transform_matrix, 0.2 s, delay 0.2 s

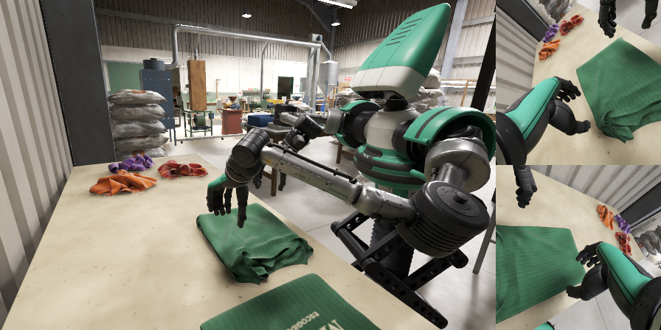R 453 9 975, 1 0 -100, 93 -36 1, 58, tips 15 11 124, 21 84 125, 4 83 125, -13 84 122, -28 86 109. L 580 190 972, 0 0 -100, -43 90 0, 58, tips 15 -10 124, 21 -83 125, 4 -83 125, -12 -84 122, -27 -86 110. Base. Camera 606 731 1268, -11 -95 -29, -99 11 1
right matrix: 0.359 0.933 0.013 0.453 0.933 -0.359 0.001 0.009 0.006 0.012 -1.000 0.975; gripper: 0.058; thumb: 0.015 0.011 0.124; index: 0.021 0.084 0.125; middle: 0.004 0.083 0.125; ring: -0.013 0.084 0.122; little: -0.028 0.086 0.109
left matrix: -0.905 -0.426 -0.004 0.580 -0.426 0.905 0.002 0.190 0.003 0.003 -1.000 0.972; gripper: 0.058; thumb: 0.015 -0.010 0.124; index: 0.021 -0.083 0.125; middle: 0.004 -0.083 0.125; ring: -0.012 -0.084 0.122; little: -0.027 -0.086 0.110
base: 0.000 0.000 0.000

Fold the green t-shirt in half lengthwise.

right matrix: 0.359 0.933 0.012 0.454 0.933 -0.359 0.000 0.009 0.005 0.011 -1.000 0.975; middle: 0.004 0.084 0.125; little: -0.028 0.085 0.110
left matrix: -0.905 -0.426 -0.005 0.581 -0.426 0.905 0.001 0.190 0.004 0.003 -1.000 0.972; ring: -0.013 -0.084 0.122
base: -0.029 0.091 -0.143
